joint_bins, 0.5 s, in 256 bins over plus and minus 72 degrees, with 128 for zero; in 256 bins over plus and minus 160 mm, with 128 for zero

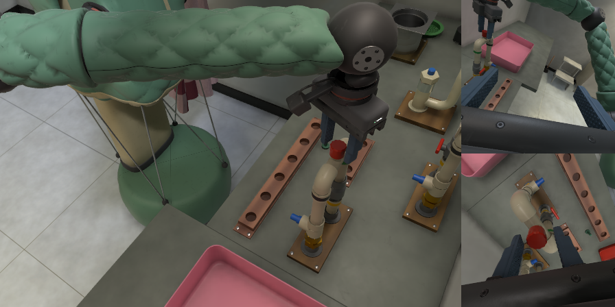R joints 136 38 -129 87 -55 87 147, 830 -288 302, 0 0 -100, -93 36 0, 44. L joints 78 43 -35 126 -72 58 15, 560 40 454, 12 -96 -26, -97 -17 18, 110. Torso joints 467. Base. Camera 954 -723 817, -40 49 -77, 83 56 -8

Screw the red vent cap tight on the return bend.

118 133 145 128 118 137 32 103 128 128 128 128 128 128 128 255 129 128 128 128
